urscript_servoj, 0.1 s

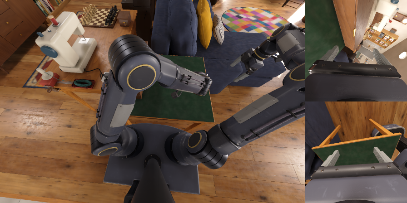R joints 26 31 3 62 -9 83 -109, 505 -442 182, 1 21 -98, -100 7 0, 110. L joints -60 51 -2 94 -67 94 63, 429 -15 215, 60 69 -40, 0 51 86, 110. Torso joints 404. Base. Head 6 64. Camera 34 4 656, 43 5 -90, 10 -99 0
servoj([0.4611, 0.5360, 0.0491, 1.0903, -0.1518, 1.4424, -1.9062]) # right
rq_move(0) # right
servoj([-1.0428, 0.8879, -0.0356, 1.6351, -1.1763, 1.6370, 1.0991]) # left
rq_move(1) # left
set_torso([0.404])
set_base([0.000, 0.000, 0.0000])
set_head([0.1011, 1.1218])

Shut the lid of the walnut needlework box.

servoj([-1.0480, 0.8731, -0.0284, 1.6317, -1.1644, 1.6371, 1.1048]) # left
rq_move(0) # left
